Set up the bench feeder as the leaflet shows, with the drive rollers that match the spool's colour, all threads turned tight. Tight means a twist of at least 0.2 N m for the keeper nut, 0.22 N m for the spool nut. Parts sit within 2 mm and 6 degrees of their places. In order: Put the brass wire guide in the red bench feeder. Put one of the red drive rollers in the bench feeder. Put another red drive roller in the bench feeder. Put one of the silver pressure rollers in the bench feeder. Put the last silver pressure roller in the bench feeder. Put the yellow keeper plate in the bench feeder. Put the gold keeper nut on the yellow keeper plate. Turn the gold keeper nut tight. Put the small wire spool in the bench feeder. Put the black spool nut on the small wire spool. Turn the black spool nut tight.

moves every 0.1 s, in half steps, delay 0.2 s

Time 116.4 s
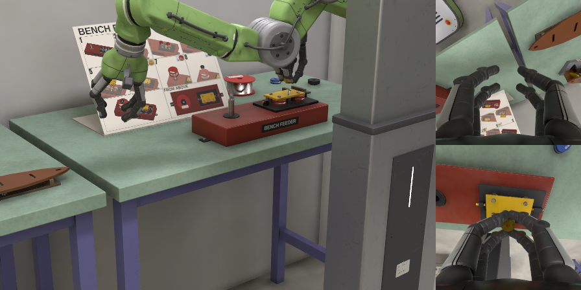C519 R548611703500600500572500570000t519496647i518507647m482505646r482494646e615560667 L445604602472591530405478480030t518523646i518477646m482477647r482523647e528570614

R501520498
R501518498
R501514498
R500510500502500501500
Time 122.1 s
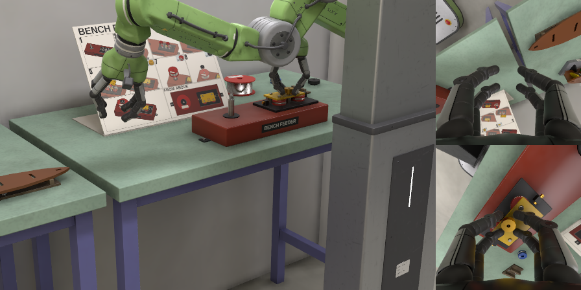C519 R548619702500600500400500510016t518484646i518516646m482516646r482484647e614577667 L445604602473591530405478480030t518523646i518477646m482477647r482523647e529570614

R501500498500390500500
R503500500500390500500
R502500501500390500500
R500498500500390500500
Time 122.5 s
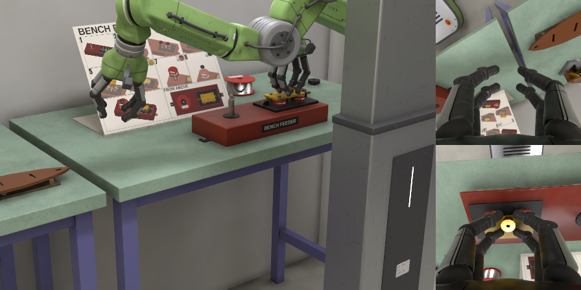C519 R548619702500600500425500434016t518484646i518516646m482516646r482484647e615573667 L445604602473591530405478480030t518523646i518477646m482477647r482523647e529570614

R500498500500390500500
R501500498499390502500e501494498
R503500500500390500500
R502500501500390500500e500504500 Le500500500
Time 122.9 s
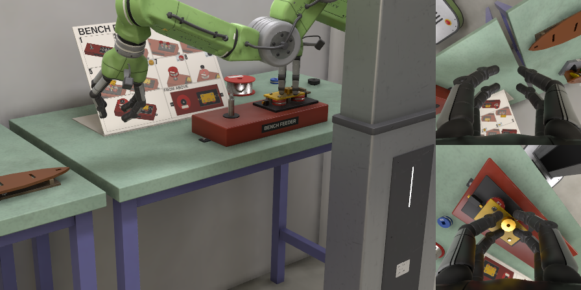C519 R548619702500600500497500400016t518484646i518516646m482516646r482484647e615569667 L445604602472591530405478480030t518523646i518477646m482477647r482523647e529570614

R500500500500388500500
R500500500500388500500
R503498500500390500500
R503498500499390502500
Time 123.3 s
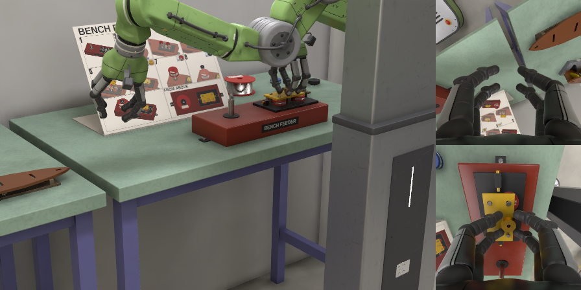C519 R548619702501600500571499430016t518484646i518516646m482516646r482484647e615569667 L445604602473591530405478480030t518523646i518477646m482477647r482523647e529570614

R500500500499390502500
R500500500500390500500
R500498500502390501500
R501498498500390503500
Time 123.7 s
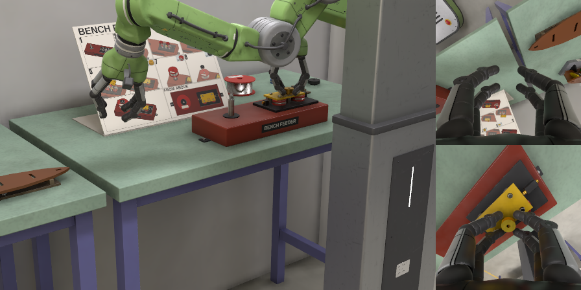C519 R548619702501600500600499504016t518484646i518516646m482516646r482484647e615565666 L445604602473591530405478480030t518523646i518477646m482477647r482523647e529570614

R503500500499390502500
R503500500500390500500
R502500501500390500500
R500500500500388500500
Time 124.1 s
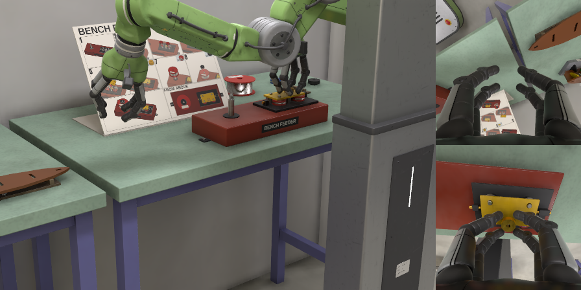C519 R548618702500600500566500575016t518484646i518516646m482516646r482484647e616561666 L445604602473591530405478480030t518523646i518477646m482477647r482523647e529570614

R500500500500396500500
R501500498500434500500
hold
hold
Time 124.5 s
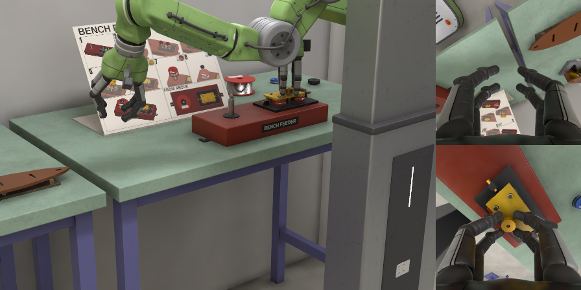C519 R548619702500600501496499600016t518484646i518516646m482516646r482484647e616561666 L445604602473591530405478480030t518523646i518477646m482477647r482523647e529570614

hold
Rt500505500i500495500m500496500r500505500e497512500 Le500498500
hold
Rt500505500i500495500m500495500r500505500
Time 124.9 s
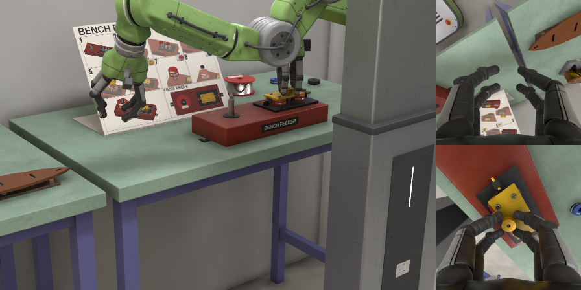C519 R548619702500600500492500600016t518484647i518516646m482516646r482484647e616561666 L445604602472591530405478480030t518523646i518477646m482477647r482523647e529570614

R502500501500502500500t500505500i500495500m500495500r500506500
R502500501500508500500t500505500i500495500m500495500r500505500
R502500501500516500500t500505500i500495500m500495500r500506500
R502500501500532500500t500499500i500495500m500495500
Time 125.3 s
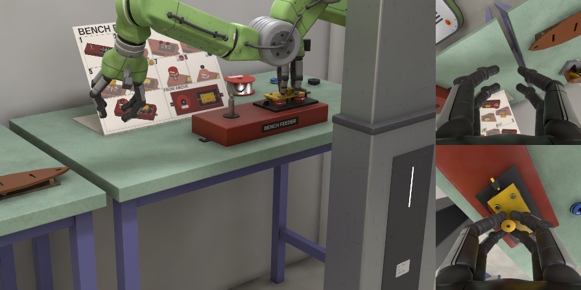C519 R548619702500600500493500600002t518491647i518509647m482510647r482491647e616563666 L445604602472591530405478480030t518523646i518477646m482477647r482523647e529570614

R500500500500550500500t500504498i500495498m500495498r500506497
R500500500500576500500t500510495i500488494m500487494r500513493
R501500498500598500500t500515493i500482490m500481490r500520489
R500498500500608500500i500483491m500482491r500518491
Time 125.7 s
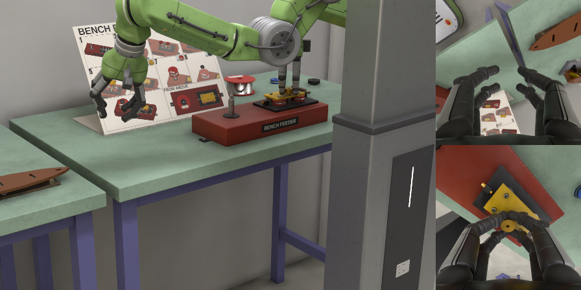C519 R548619702500600500522500597000t518492647i518505646m482507647r482495647e616564666 L445604602473591530405478480030t518523646i518477646m482477647r482523647e529570614

R500498500500610500500t500514493i500482490m500481490r500519490
R502498501500612500500
R500498500500612500500
R500498500500610500500
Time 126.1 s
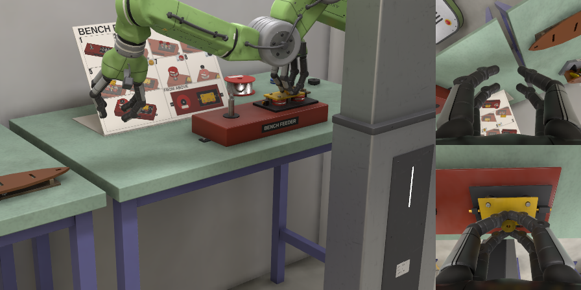C519 R548619702500600500585500552000t518494646i518505646m482506646r482496646e615569666 L445604602473591530405478480030t518523646i518477646m482477647r482523647e529570614

R500498500500610500500
R500500500501610498500
R503500500501610498500
R503498500500610500500
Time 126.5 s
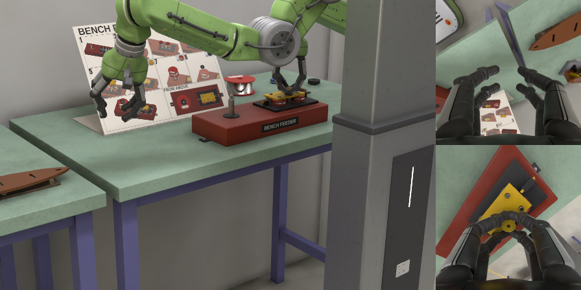C519 R548619702500600500596500473000t518494646i518505646m482506646r482496646e615573667 L445604602473591530405478480030t518523646i518477646m482477647r482523647e529570614

R500500500500612500500
R500500500498612499500e495510504
R501498498498610499500
R501500498500610500500e500502500
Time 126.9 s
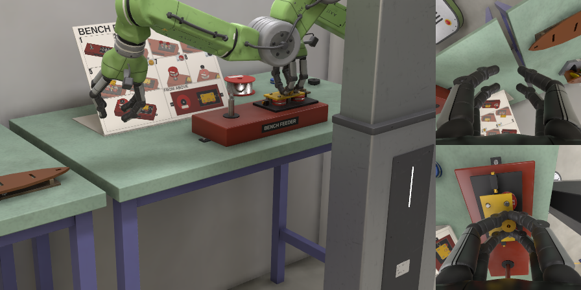C519 R548619702500600500546500411000t518494646i518505646m482506646r482496646e614578667 L445604602473591530405478480030t518523646i518477646m482477647r482523647e529570614

R500500500500610500500e501498498
R501498498500610500500e501496498
R501498498500612500500
R500500500500610500500e500504500
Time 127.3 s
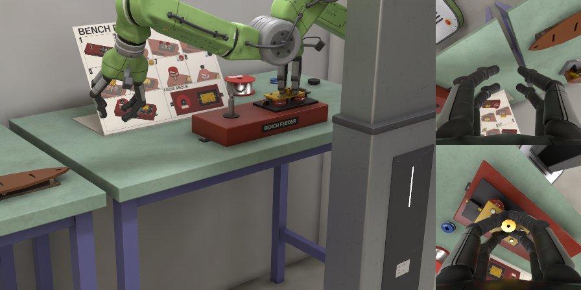C519 R548619702500600500467500406000t519494646i518505646m482506646r482496646e613578667 L445604602473591530405478480030t518523646i518477646m482477647r482523647e529569614

R500500500500610500500e500496500 Le498508499
R500500500500612500500e501496498
R500500500500612500500
R500498500500610500500e500504500
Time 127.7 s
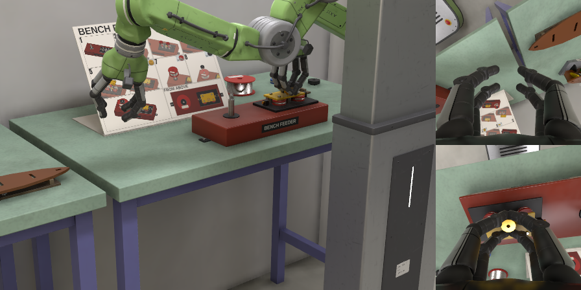C519 R548619702500600500409500459000t519494646i518505646m482506646r482496646e613579667 L445604602472591530405478480030t518523646i518477646m482477647r482523647e529570614

R500500500500610500500e501496498 Le500500500
R500500500500612500500e503496500
R500500500500610500500
R502500501500610500500
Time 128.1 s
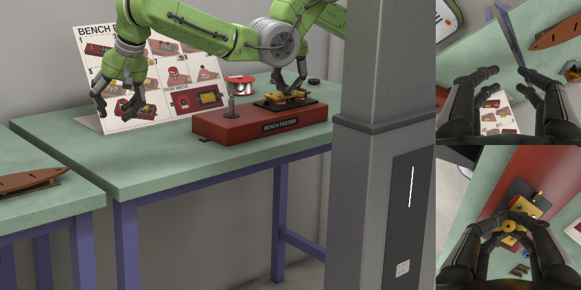C519 R548619702500600500408500539000t519494646i518505646m482506646r482496646e613579668 L445604602472591530405478480030t518523646i518477646m482477647r482523647e528570614

R502498501500604500500e499514502
R500500500500566500500
R500500500500524500500
hold
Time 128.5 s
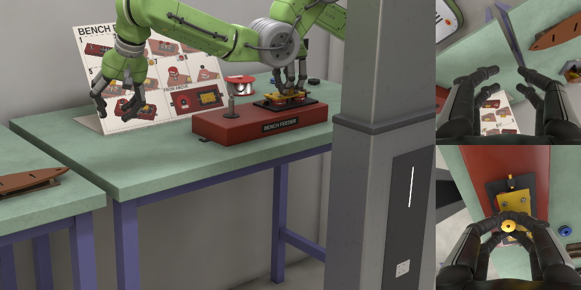C519 R548619702500600500460500592000t519494646i518505646m482506646r482496646e613581668 L445604602472591530405478480030t518523646i518477646m482477647r482523647e528570614

hold
Rt500511495i500485492m500484492r500516492
Rt500506497i500491495m500490495r500510495
R500500500500498500500t500497499i500502498m500501498r500498498
Rt500491500i500510500m500509500r500490500
R501498498500492500500t500491501i500510502r500489501
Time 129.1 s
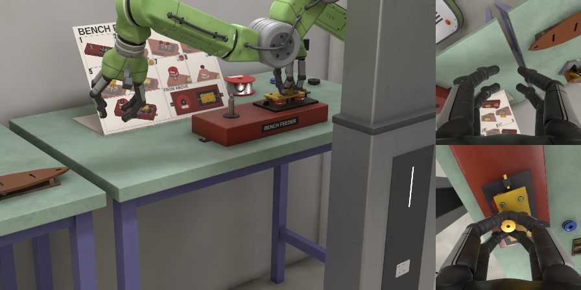C519 R548619702500600500464500593000t519494646i518505646m482506646r482496646e613582668 L445604602473591530405478480030t518523646i518477646m482477647r482523647e528570614

R501498498500486500500i500509502m500507501r500489502
R503500500500470500500i500504501r500494501
R503500500500450500500t500499500r500498500
R500500500500422500500
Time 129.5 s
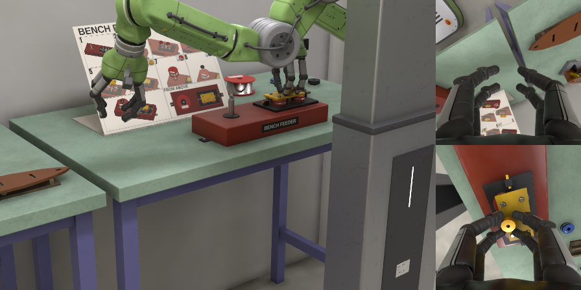C519 R548619702500600500459500591013t519485647i518514647m482515646r482485647e613581668 L445604602473591530405478480030t518523646i518477646m482477647r482523647e528570614

R500500500500400500500r500501500
R502500501499392502500
R503498500499390502500
R501498498500390500500
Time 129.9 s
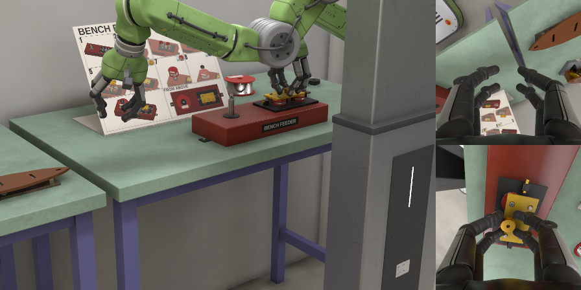C519 R548619702500600500418500557016t519484647i518516647m482516646r482483647e613579668 L445604602473591530405478480030t518523646i518477646m482477647r482523647e528570614

R500500500502390501500
R502500501500390500500
R503498500500390500500
R501498498500390500500
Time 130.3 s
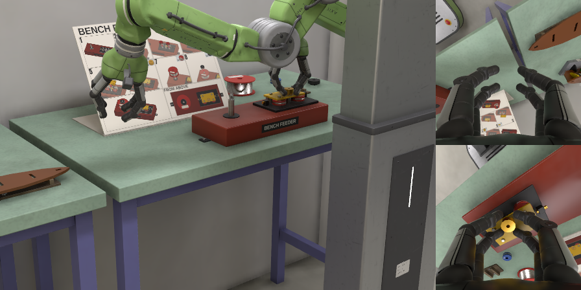C519 R548619702500600500402500479016t519484647i518516647m482516646r482484647e614575667 L445604602473591530405478480030t518523646i518477646m482477647r482523647e528570614

R500500500499390502500
R502500501500388500500
R502500501500390500500
R501498498500390500500e501496498
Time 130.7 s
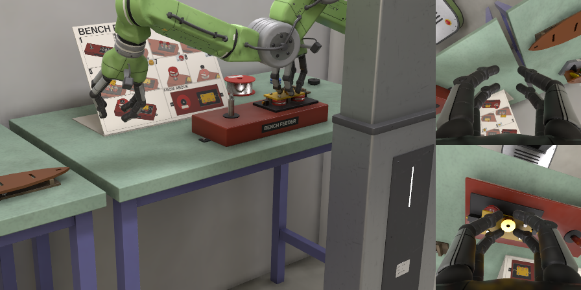C519 R548619702500600499448499415016t519484647i518516647m482516646r482484647e615571667 L445604602473591530405478480030t518523646i518477646m482477647r482523647e528570614

R501498498500390500500e500504500
R500500500500390500500e500504500
R500500500499390502500e500500500
R502500501499388502500
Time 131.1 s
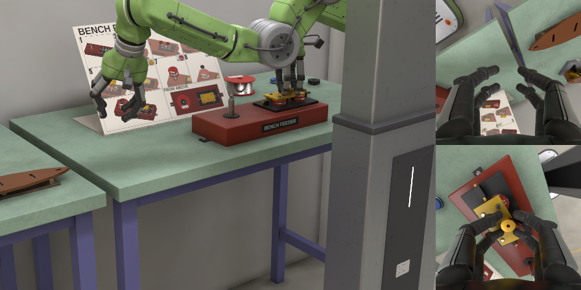C519 R548619702501600500527500404016t519484647i518516647m482516646r482484647e615570667 L445604602472591530405478480030t518523646i518477646m482477647r482523647e528571614

R502498501500388500500e501498498
R503498500502390501500e500504500 Le502494501
R501500498500390500500e503504500
R500500500500390500500e500500500
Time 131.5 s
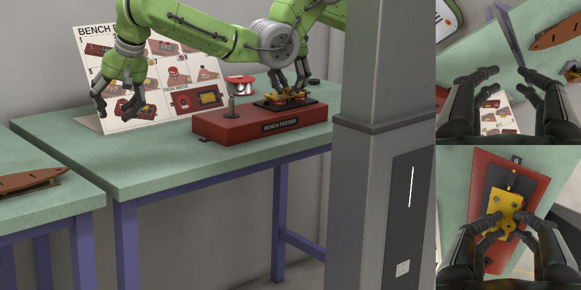C519 R548619702501600500589499454016t519484647i518516647m482516646r482484647e615569667 L445604602472591530405478480030t518523646i518477646m482477647r482523647e528571614

R501500498500390500500e500502500
R500498500499390502500e501502498
R502500501499388502500e501500498
R502500501500388500500
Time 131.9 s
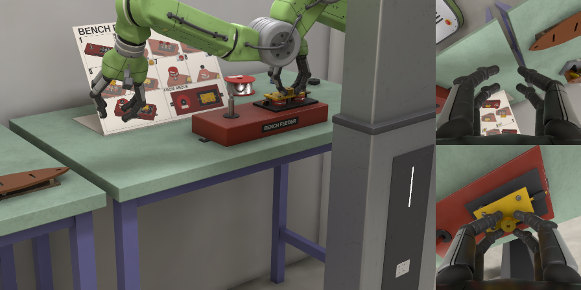C519 R548619702501600500594499533016t519484647i518516647m482516646r482484647e615570667 L445604602473591530405478480030t518523646i518477646m482477647r482523647e529570614

R503500500500390500500
R501498498500390500500
R501498498500398500500
R500498500500434500500
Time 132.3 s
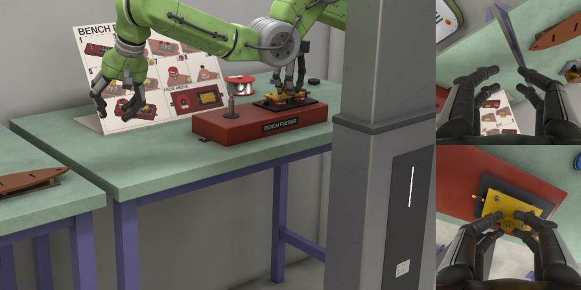C519 R548619702500600500540500592016t519484647i518516647m482516646r482484647e615568666 L445604602473591530405478480030t518523646i518477646m482477647r482523647e529570614

R500500500
hold
hold
Rt500503500i500497500m500498500r500503500
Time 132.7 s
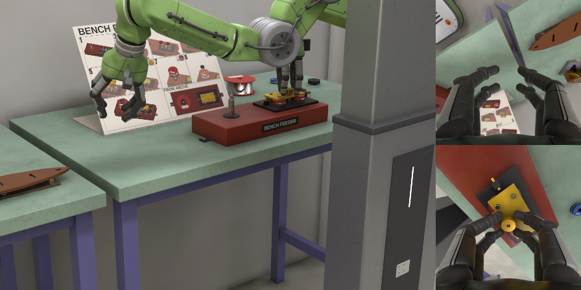C519 R548619702500600500491500600016t519484647i518516647m482516646r482484647e616565666 L445604602472591530405478480030t518523646i518477646m482477647r482523647e529570614

Rt500505500i500495500m500495500r500505500
Rt500505500i500495500r500505500
R502500501500502500500t500505500i500494500m500495500r500506500
R502500501500508500500t500505500i500494500m500495500r500506500
R503500500500516500500t500505500i500494500m500495500r500506500
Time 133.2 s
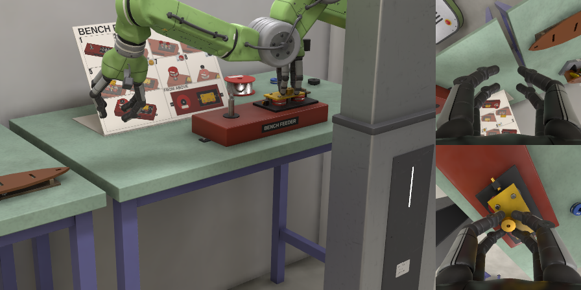C519 R548619702500600500492500600008t519488647i518512647m482512647r482488647e616565666 L445604602473591530405478480030t518523646i518477646m482477647r482523647e529570614

R501498498500532500500t500505500i500495500m500495500r500505500
R500500500500550500500t500503499i500496498m500497499r500504498
R500500500500576500500t500508496i500488494m500489495r500511494
R502500501502598501500t500512494i500483492m500484492r500516492
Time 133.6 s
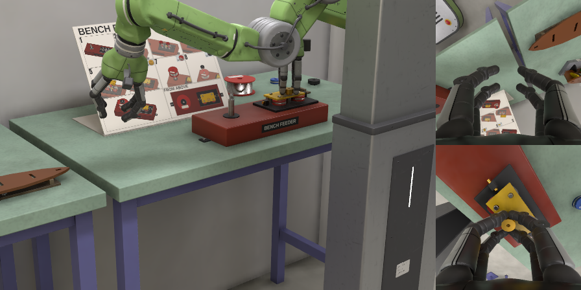C519 R548619702500600500505500600000t519493647i518507648m482508647r482493647e616566666 L445604602473591530405478480030t518523646i518477646m482477647r482523647e529570614

R502500501502608501500i500483492m500484492r500516492
R500498500500610500500t500513494i500482491m500482491r500518491
R500498500500610500500t500514493i500480489m500481490r500520490
R500500500500612500500t500515493i500479489m500480490
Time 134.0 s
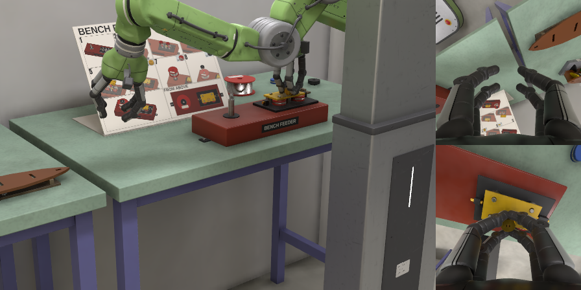C519 R548619702500600501565500576000t519494647i518505647m482506646r482495646e615570666 L445604602473591530405478480030t518523646i518477646m482477647r482523647e529570614

R500500500500612500500
R502498501500610500500r500520489
R502500501500610500500
R500500500500610500500
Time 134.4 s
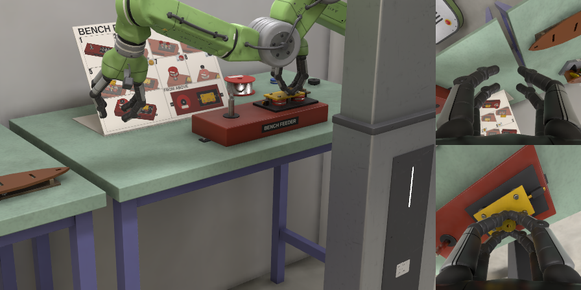C519 R548619702500600500600500504000t519495647i518505647m482506646r482496646e614574667 L445604602473591530405478480030t518523646i518477646m482477647r482523647e529570614

R501500498498610499500
R503500500498610499500e496506502
R500500500500612500500e500496500
R500500500500612500500e500496500
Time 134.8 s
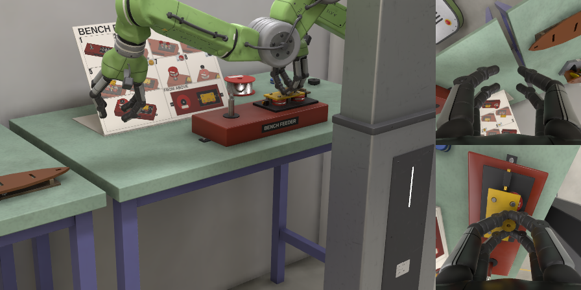C519 R548619702500600500571500430000t519495647i518505647m482506646r482496646e613579667 L445604602473591530405478480030t518523646i518477646m482477647r482523647e529570614

R501500498500610500500
R501500498500610500500e500502500 Le500502500
R500500500498610499500e500494500 Le500504500
R500500500498610499500
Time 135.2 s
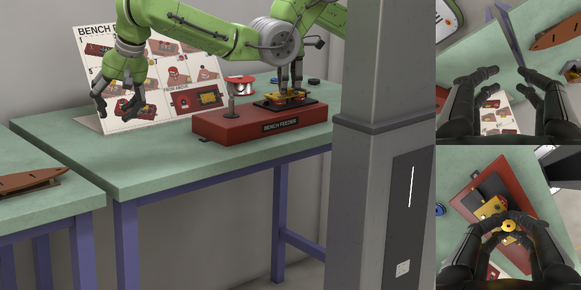C519 R548619702500600500497500400000t519495647i518505647m482506646r482496646e613579667 L445604602472591530405478480030t518523646i518477646m482477647r482523647e529570614

R500500500500612500500
R500500500500612500500
R500500500500610500500
R500500500500610500500
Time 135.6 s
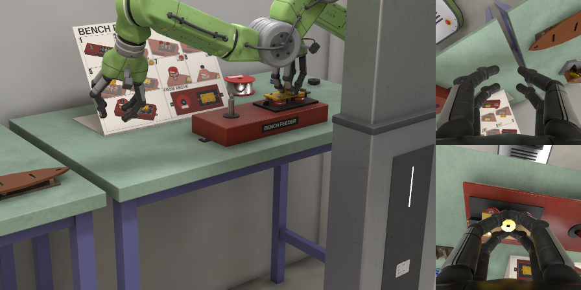C519 R548619702500600500425500434000t519495647i518505647m482506646r482496646e613580668 L445604602472591530405478480030t518523646i518477646m482477647r482523647e528570614

R500500500500610500500
R500500500500610500500
R500500500500610500500
R503500500500610500500
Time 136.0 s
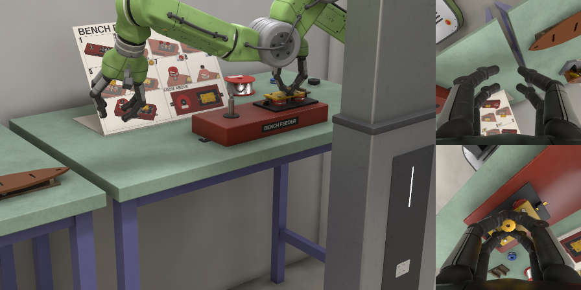C519 R548619702500600500400500510000t519495647i518505647m482506646r482496646e612584668 L445604602472591530405478480030t518523646i518477646m482477647r482523647e528570614

R501500498500610500500
R500500500500604500500
R500500500500566500500
R500500500500524500500
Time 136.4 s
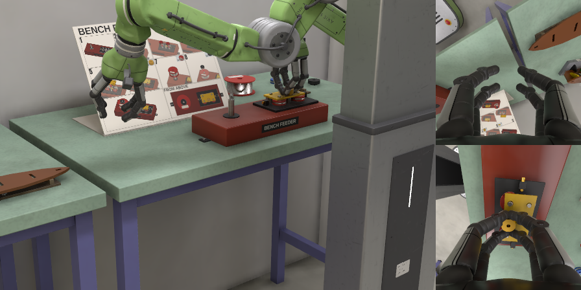C519 R548619702500600500439499579000t519495647i518505647m482506646r482496646e612585668 L445604602473591530405478480030t518523646i518477646m482477647r482523647e528570614

Rt499512494i500482491m500483492r500517492
Rt499511495i500484492m500485493r500515493
Rt500511494i500483491m500484492r500516492
Rt500506496i500489494m500490494r500510494
Rt500497498i500501498m500501498r500498498
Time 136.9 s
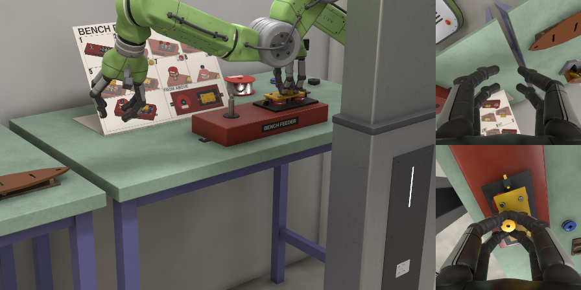C519 R548619702500600500464500593000t519495647i518505647m482506647r482496647e612584668 L445604602472591530405478480030t518523646i518477646m482477647r482523647e528570614

Rt500491500i500510500m500509500r500489500e504494498
R501498498500498500500t500491501i500511501m500509501r500489501
R501498498500492500500r500489501
R503500500500486500500t500497500i500504500
R502500501500470500500r500499500
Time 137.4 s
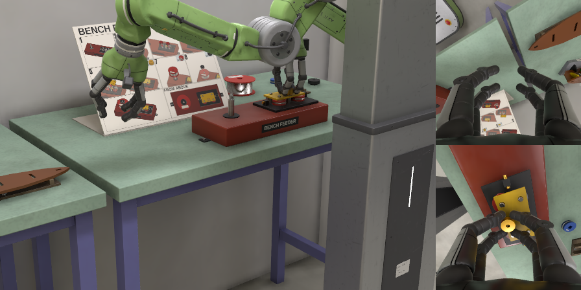C519 R548619702500600500464500593009t519487646i518512646m482513646r482488646e612583668 L445604602473591530405478480030t518523646i518477646m482477647r482523647e529570614

R500500500500448500500
R502498501500422500500
R503498500499402502500
R501500498499392502500
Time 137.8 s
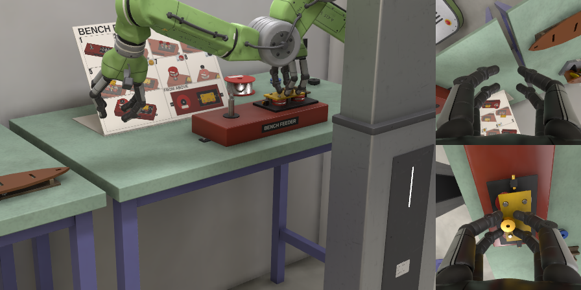C519 R548619702500600500443500582016t519484646i518516646m482516647r482483646e612583668 L445604602473591530405478480030t518523646i518477646m482477647r482523647e529570614

R501500498500390500500
R503498500500390500500
R502498501500390500500
R500500500500390500500
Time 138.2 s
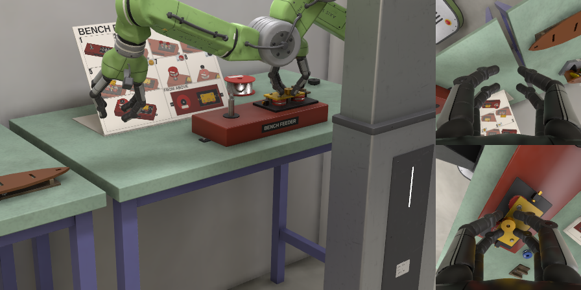C519 R548619702500600500402500520016t519484646i518516646m482516647r482484646e613579668 L445604602473591530405478480030t518523646i518477646m482477647r482523647e529570614

R500500500500390500500
R503500500499390502500
R503500500499390502500
R500498500502390501500
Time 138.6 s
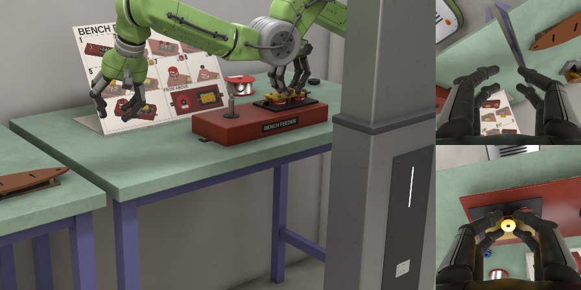C519 R548619702500600500419500442016t519484646i518516646m482516647r482484646e614576667 L445604602473591530405478480030t518523646i518477646m482477647r482523647e529570614

R500498500502390501500
R503500500500390500500
R503500500500390500500
R500498500500390500500
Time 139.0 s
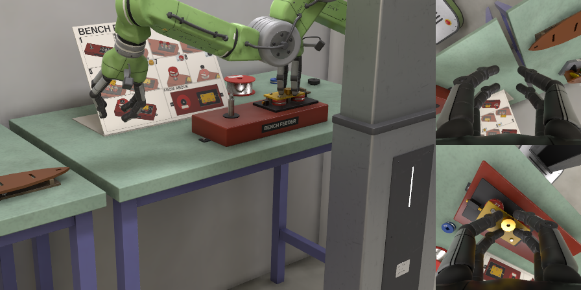C519 R548619702500600500486500401016t519484646i518516646m482516647r482484646e615572667 L445604602473591530405478480030t518523646i518477646m482477647r482523647e529570614

R500498500500390500500e500496500
R500500500499390502500e500506500
R500498500499388502500
R502498501502388501500e503496500
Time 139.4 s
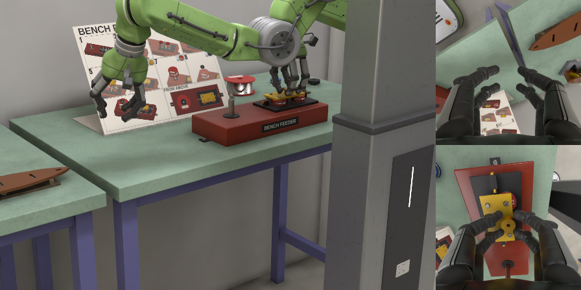C519 R548619702501600500563499422016t519484646i518516646m482516647r482484646e615569667 L445604602472591530405478480030t518523646i518477646m482477647r482523647e529570614

R503500500502390501500e503508500 Le500500500
R501500498500390500500
R500498500500390500500
R503500500500390500500
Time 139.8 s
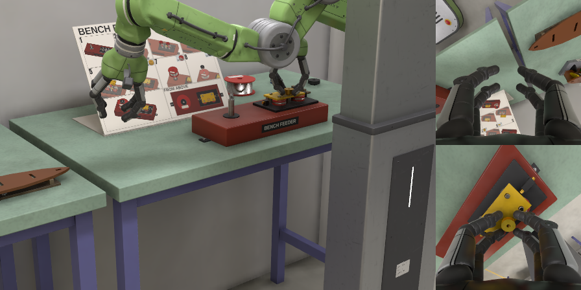C519 R548619702500600500600500493016t519484646i518516646m482516647r482484646e615569667 L445604602472591530405478480030t518523646i518477646m482477647r482523647e528570614

R503500500500390500500
R500500500500390500500
R500498500499388502500
R502498501499390502500
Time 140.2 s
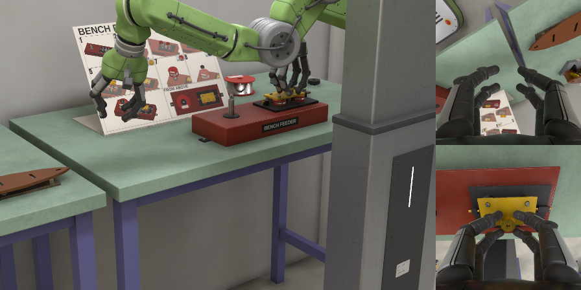C519 R549619702501600501573499568016t519484646i518516646m482516647r482484646e616566666 L445604602473591530405478480030t518523646i518477646m482477647r482523647e528570614

R503500500500398500500
R501500498500434500500
hold
hold
